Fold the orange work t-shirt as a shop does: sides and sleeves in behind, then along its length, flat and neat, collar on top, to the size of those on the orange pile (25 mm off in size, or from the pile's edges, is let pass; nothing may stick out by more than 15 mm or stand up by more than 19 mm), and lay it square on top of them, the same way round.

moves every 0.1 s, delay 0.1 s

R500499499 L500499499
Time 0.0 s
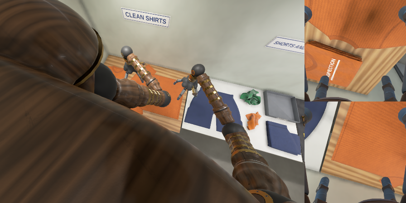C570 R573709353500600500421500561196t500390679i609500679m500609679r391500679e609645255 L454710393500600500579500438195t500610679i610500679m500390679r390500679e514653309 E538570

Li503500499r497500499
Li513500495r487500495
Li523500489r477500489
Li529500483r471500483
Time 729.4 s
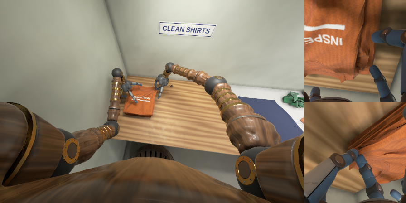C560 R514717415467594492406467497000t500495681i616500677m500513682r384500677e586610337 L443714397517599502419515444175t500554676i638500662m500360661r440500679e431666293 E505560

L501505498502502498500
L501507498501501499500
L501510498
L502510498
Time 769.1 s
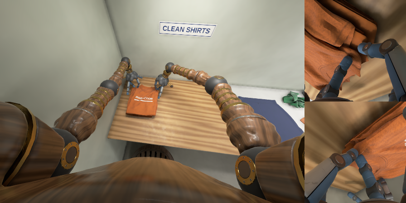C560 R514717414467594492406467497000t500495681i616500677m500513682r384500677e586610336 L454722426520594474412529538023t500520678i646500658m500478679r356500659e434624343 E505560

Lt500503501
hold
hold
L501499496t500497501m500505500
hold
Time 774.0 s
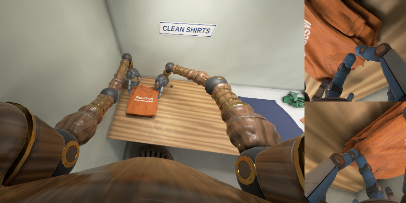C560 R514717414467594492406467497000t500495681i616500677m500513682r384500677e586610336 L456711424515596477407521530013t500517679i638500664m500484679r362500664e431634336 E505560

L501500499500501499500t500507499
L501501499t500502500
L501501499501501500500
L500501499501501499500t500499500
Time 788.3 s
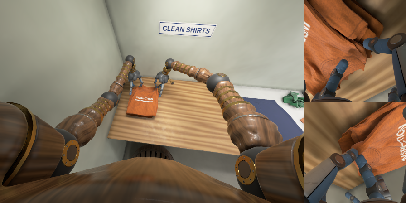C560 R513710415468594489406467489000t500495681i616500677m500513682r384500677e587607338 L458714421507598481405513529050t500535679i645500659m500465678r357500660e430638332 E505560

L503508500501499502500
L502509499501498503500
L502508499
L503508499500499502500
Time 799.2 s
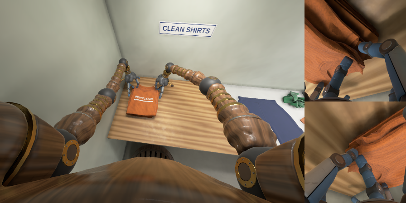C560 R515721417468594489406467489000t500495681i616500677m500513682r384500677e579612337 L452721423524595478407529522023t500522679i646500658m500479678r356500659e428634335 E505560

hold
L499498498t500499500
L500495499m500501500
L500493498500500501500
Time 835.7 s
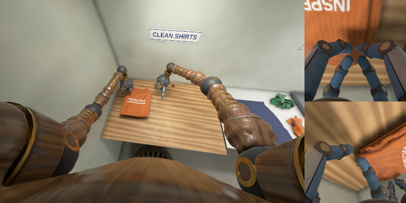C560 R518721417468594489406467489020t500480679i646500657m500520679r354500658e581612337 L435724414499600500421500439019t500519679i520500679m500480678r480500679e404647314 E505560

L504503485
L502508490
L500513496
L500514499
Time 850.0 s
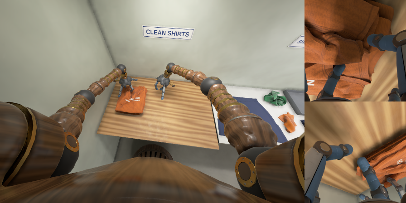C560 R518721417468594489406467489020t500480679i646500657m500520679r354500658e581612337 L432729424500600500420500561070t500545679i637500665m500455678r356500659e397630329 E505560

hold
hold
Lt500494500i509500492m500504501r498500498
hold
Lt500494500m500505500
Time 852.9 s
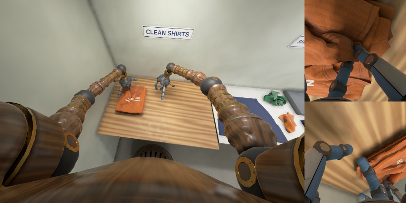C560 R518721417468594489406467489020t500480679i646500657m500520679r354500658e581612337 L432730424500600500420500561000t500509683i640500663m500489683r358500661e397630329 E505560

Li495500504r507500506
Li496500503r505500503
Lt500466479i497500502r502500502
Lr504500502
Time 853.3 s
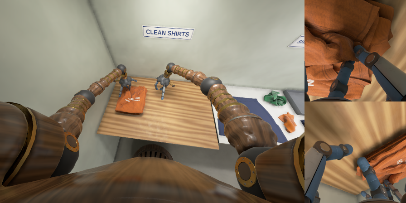C560 R518721417468594489406467489020t500480679i646500657m500520679r354500658e581612337 L432730424500600500420500561000t500509683i631500669m500490683r369500669e397630329 E505560

Li499500500r507500504
Lr507500504
Lr507500504
Lr506500503
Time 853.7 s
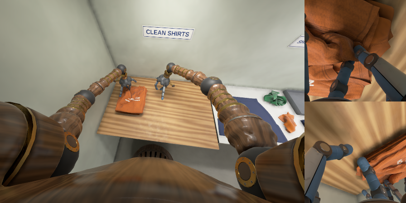C560 R518721417468594489406467489020t500480679i646500657m500520679r354500658e581612337 L432730424500600500420500561000t500509683i624500674m500490684r376500673e397630329 E505560

hold
Lr503500501
Lr503500501
Lr504500501
Li506500496
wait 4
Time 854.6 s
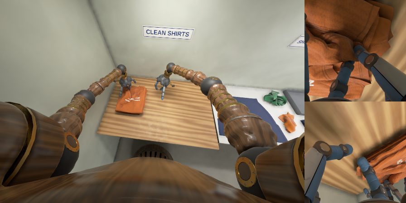C560 R518721417468594489406467489020t500480679i646500657m500520679r354500658e581612337 L432730424500600500420500561000t500509683i624500674m500490684r385500677e397630329 E505560

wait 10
L500497499
L500496500
L499495501
L499495501
L498494502
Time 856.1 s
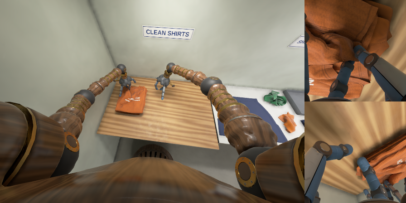C560 R518721417468594489406467489020t500480679i646500657m500520679r354500658e581612337 L432729425500600500420500561000t500509683i624500674m500490684r385500677e397629329 E505560

L498494502
L497493503
L496493504
L496494504
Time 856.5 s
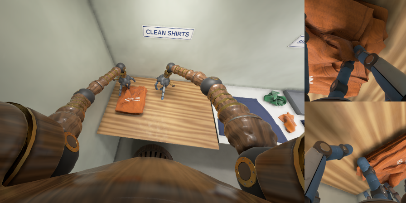C560 R518721417468594489406467489020t500480679i646500657m500520679r354500658e581612337 L430727426500600500420500561000t500509683i624500674m500490684r385500677e397628330 E505560

L495495505
L495495506
L495495506
L495496505
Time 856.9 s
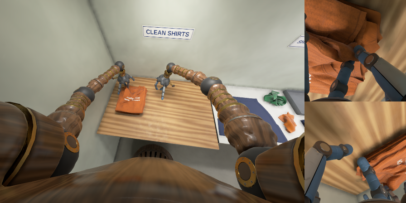C560 R518721417468594489406467489020t500480679i646500657m500520679r354500658e581612337 L428725429500600500420500561000t500509683i624500674m500490684r385500677e398626332 E505560

L495496506
L494497506
L494497506
L495498505
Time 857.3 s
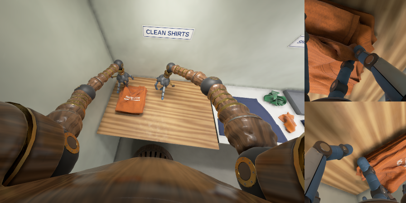C560 R518721417468594489406467489020t500480679i646500657m500520679r354500658e581612337 L425724433500600500420501560000t500509683i624500674m500490684r385500677e400624335 E505560

L496498504
L497498503
L498498502
hold
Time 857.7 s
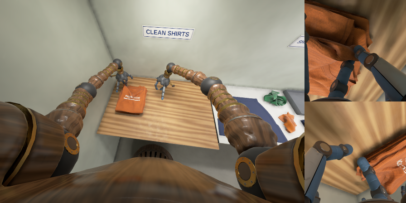C560 R518721417468594489406467489020t500480679i646500657m500520679r354500658e581612337 L423724435500600500420501561000t500509683i624500674m500490684r385500677e402622337 E505560

hold
hold
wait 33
L500499498
L499499498
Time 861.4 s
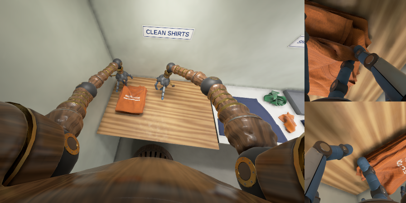C560 R518721417468594489406467489020t500480679i646500657m500520679r354500658e581612337 L423724436500600500420500561000t500509683i624500674m500490684r385500677e402622337 E505560

L498499498
L497499499
L496500499
L495500499
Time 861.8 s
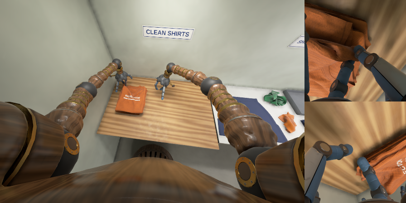C560 R518721417468594489406467489020t500480679i646500657m500520679r354500658e581612337 L421724436500600500420500560000t500509683i624500674m500490684r385500677e402622337 E505560

L494500498
L494500498
L494501498
L495500499
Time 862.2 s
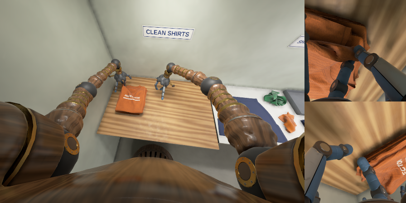C560 R518721417468594489406467489020t500480679i646500657m500520679r354500658e581612337 L418725436500600500420500560000t500509683i624500674m500490684r385500677e402622337 E505560

L496500499
L496500498
L497499498
hold
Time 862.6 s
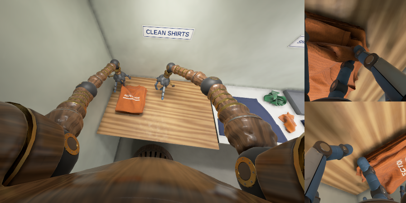C560 R518721417468594489406467489020t500480679i646500657m500520679r354500658e581612337 L416726436500600500420500561000t500509683i624500674m500490684r385500677e402621337 E505560

hold
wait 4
L501498497
hold
hold
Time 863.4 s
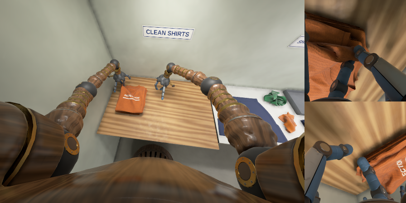C560 R518721417468594489406467489020t500480679i646500657m500520679r354500658e581612337 L416726436500600500420500561000t500509683i624500674m500490684r385500677e402621337 E505560

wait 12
L501499498
L502500498
L502501498
L502502498
L502503498
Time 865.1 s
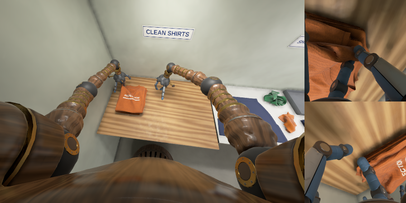C560 R518721417468594489406467489020t500480679i646500657m500520679r354500658e581612337 L416727436500600500420500561000t500509683i624500674m500490684r385500677e403622338 E505560

L503504498
L503504498
L503504497
L503504497
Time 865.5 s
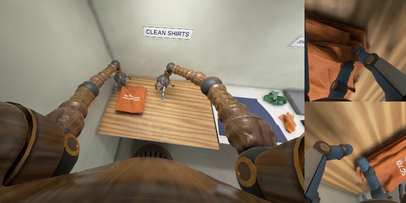C560 R518721417468594489406467489020t500480679i646500657m500520679r354500658e581612337 L417729437500600500420500561000t500509683i624500674m500490684r385500677e405622338 E505560

L503503498
L503503498
L503502497
L502502497
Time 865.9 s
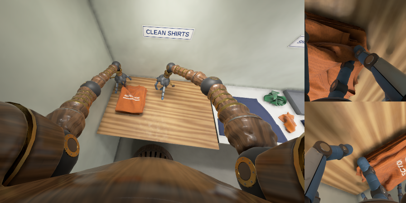C560 R518721417468594489406467489020t500480679i646500657m500520679r354500658e581612337 L418732437500600500420500560000t500509683i624500674m500490684r385500677e408622339 E505560

L501501497
hold
hold
hold
hold
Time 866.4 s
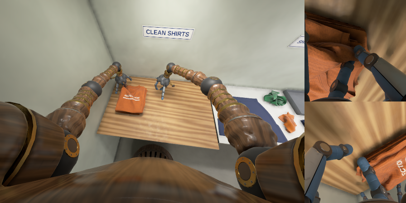C560 R518721417468594489406467489020t500480679i646500657m500520679r354500658e581612337 L418733437500600500420500561000t500509683i624500674m500490684r385500677e409622339 E505560

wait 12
Lt500467479m500544469r499500500
L500499498t500479488i510500494m500533478r492500496
L499499498t500495492i517500488m500509490r483500491
L499498498t500503494i514500490m500491496r478500487
L499498499t500510497i514500488m500485498r483500489
L499498499t500513499m499488498r487500490
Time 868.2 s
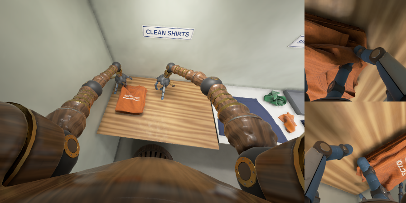C560 R518721417468594489406467489020t500480679i646500657m500520679r354500658e581612337 L417733437500600500420500561001t500510679i637500665m500489680r369500669e409622340 E505560

L500498498t500508500i505500496m500494499r491500493
L499498498t500502500i505500496m500500499
L499497498m500502501
L499497498i504500496
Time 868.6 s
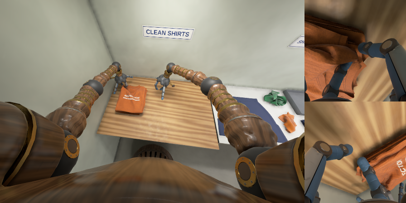C560 R518721417468594489406467489020t500480679i646500657m500520679r354500658e581612337 L417734438500600500420500561023t500521678i642500661m500478678r354500658e411621341 E505560

Lt500499500
hold
hold
hold
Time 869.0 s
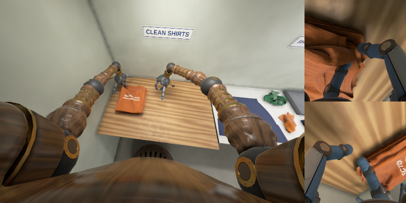C560 R518721417468594489406467489020t500480679i646500657m500520679r354500658e581612337 L416734438500600500420500561020t500520679i646500657m500480679r354500658e412621341 E505560

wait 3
L501497496
hold
hold
L501495497
L501493498
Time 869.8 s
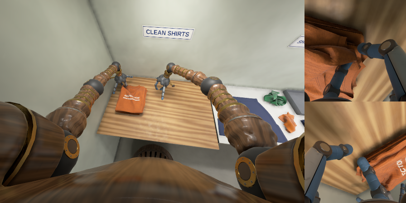C560 R518721417468594489406467489020t500480679i646500657m500520679r354500658e581612337 L416734438500600500420500561020t500520679i646500657m500480679r354500658e412621341 E505560

L501492499
L501491499
L501488499
L501487499
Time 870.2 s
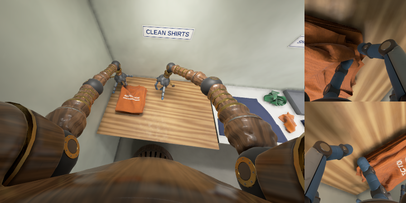C560 R518721417468594489406467489020t500480679i646500657m500520679r354500658e581612337 L416731439500600500420500561020t500520679i646500657m500480679r354500658e411620342 E505560

L501486498
L502485498
L502485498e498492504
L502485497e498492504
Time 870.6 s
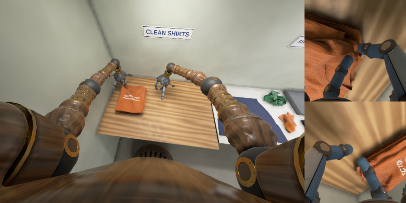C560 R518721417468594489406467489020t500480679i646500657m500520679r354500658e581612337 L416726440500600500420500561020t500520679i646500657m500480679r354500658e407619341 E505560

L501485498
L501486498
L502488497
L502490497
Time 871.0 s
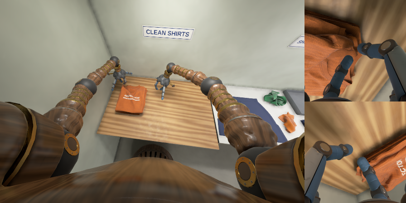C560 R518721417468594489406467489020t500480679i646500657m500520679r354500658e581612337 L417720440500600500420500561020t500520679i646500657m500480679r354500658e402618340 E505560

hold
hold
hold
L501498498
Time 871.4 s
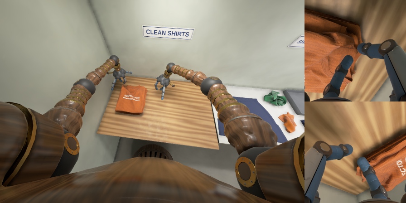C560 R518721417468594489406467489020t500480679i646500657m500520679r354500658e581612337 L417718440500600500420500560020t500520679i646500657m500480679r354500658e401618339 E505560

hold
L501499499
hold
hold
hold
